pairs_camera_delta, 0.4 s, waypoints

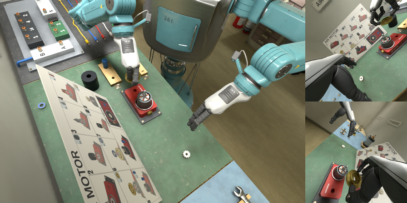R -70 -85 617, -8 54 84, 20 83 -52, 28, tips 17 17 108, 17 77 108, 6 45 63. L 166 46 555, -8 54 84, 85 -41 34, 96, tips 15 12 123, 24 -106 124, 6 -107 125. Base. Camera 621, 8 -54 -84

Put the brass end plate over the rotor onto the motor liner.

R: position x=+42 y=+45 z=+4 rotation rx=-0.6 ry=+4.1 rz=+5.9 grip=-15 thumb thumb_x=+1 thumb_y=+16 thumb_z=-6 index index_x=+2 index_y=-18 index_z=-6 middle middle_x=+0 middle_y=+0 middle_z=+0 | L: position x=+0 y=+0 z=+0 rotation rx=+0.0 ry=+0.0 rz=+0.0 thumb thumb_x=+0 thumb_y=+0 thumb_z=+0 index index_x=+0 index_y=+1 index_z=+0 middle middle_x=+0 middle_y=+0 middle_z=+0 | base forward=+0 left=+0 turn_left=+0.0
